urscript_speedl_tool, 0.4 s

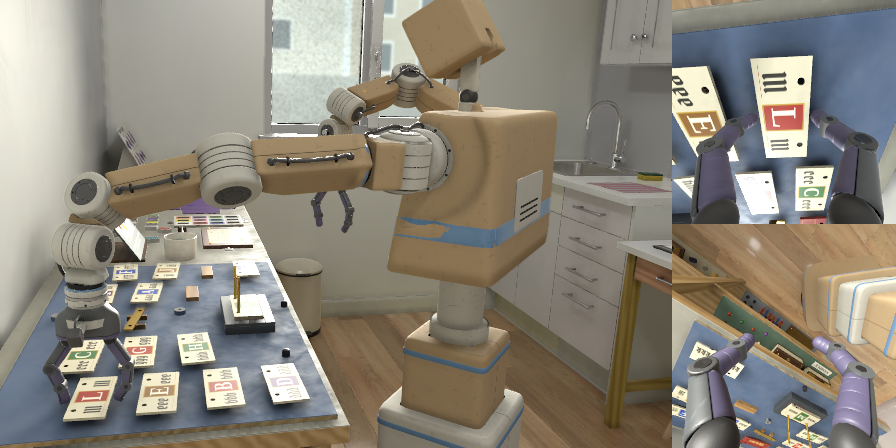R 2 367 1597, 0 100 0, 75 0 -66, 68, tips 0 -42 146, 0 42 146. L -361 489 905, 0 100 0, -98 0 -18, 63, tips 0 40 146, 0 -39 147. Base. Camera 518, 1 22 97, 100 -3 0

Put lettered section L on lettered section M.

speedl(in_tool([0.000, 0.001, 0.000, 0.00, 0.00, 0.00]), a=5) # right
rq_move(117) # right
set_thumb([0.000, 0.000, 0.000]) # right
set_index([0.000, 0.000, 0.000]) # right
speedl(in_tool([0.000, -0.001, 0.004, 0.00, 0.00, 0.00]), a=5) # left
rq_move(176) # left
set_thumb([0.000, -0.024, -0.002]) # left
set_index([0.000, 0.033, -0.005]) # left
set_base([0.000, 0.000, 0.000])
